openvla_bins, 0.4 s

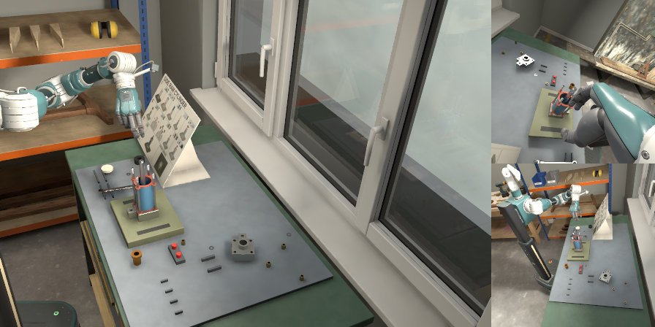R -347 -112 1629, 12 82 57, 14 55 -82, 44, tips 15 17 124, 23 75 125, 6 77 125, -10 40 66, -22 39 59. Base. Camera 1920, 6 -83 -56

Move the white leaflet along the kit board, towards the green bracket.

142 100 159 133 74 111 102 128 131 127 128 127 128 128 126 128 128 129 128 128 128 128 128 128 128
